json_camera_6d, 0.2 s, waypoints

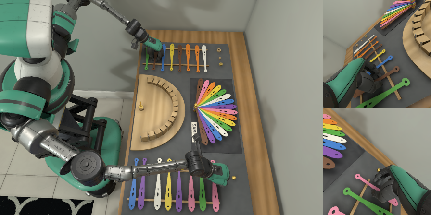R 210 271 917, 0 53 85, 100 1 -1, 20, tips 15 29 124, 24 65 125, 6 64 125, -10 40 66, -21 39 59. L -33 -268 1273, 1 52 85, -100 -6 5, 7, tips 15 -32 125, 24 -54 126, 6 -56 125, -10 -40 63, -21 -39 57. Base. Camera 1768, -1 -53 -85
{"right": {"position": [0.210, 0.271, 0.917], "rotation": [0.012, -0.850, 0.527, 1.000, 0.010, -0.005], "gripper": 0.020, "thumb": [0.015, 0.029, 0.124], "index": [0.024, 0.065, 0.125], "middle": [0.006, 0.064, 0.125], "ring": [-0.010, 0.040, 0.066], "little": [-0.021, 0.039, 0.059]}, "left": {"position": [-0.033, -0.268, 1.273], "rotation": [-0.078, 0.851, -0.520, -0.997, -0.060, 0.051], "gripper": 0.007, "thumb": [0.015, -0.032, 0.125], "index": [0.024, -0.054, 0.126], "middle": [0.006, -0.056, 0.125], "ring": [-0.010, -0.040, 0.063], "little": [-0.021, -0.039, 0.057]}, "base": [0.000, 0.000, 0.000]}

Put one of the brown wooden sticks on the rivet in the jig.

{"right": {"position": [0.210, 0.270, 0.917], "rotation": [0.012, -0.850, 0.527, 1.000, 0.011, -0.005], "gripper": 0.020, "thumb": [0.015, 0.029, 0.124], "index": [0.024, 0.064, 0.125], "middle": [0.006, 0.064, 0.126], "ring": [-0.010, 0.040, 0.066], "little": [-0.021, 0.039, 0.059]}, "left": {"position": [-0.033, -0.275, 1.261], "rotation": [-0.086, 0.848, -0.523, -0.996, -0.066, 0.056], "gripper": 0.000, "thumb": [0.015, -0.040, 0.123], "index": [0.023, -0.051, 0.125], "middle": [0.006, -0.053, 0.124], "ring": [-0.010, -0.041, 0.060], "little": [-0.021, -0.040, 0.056]}, "base": [0.000, 0.000, 0.000]}
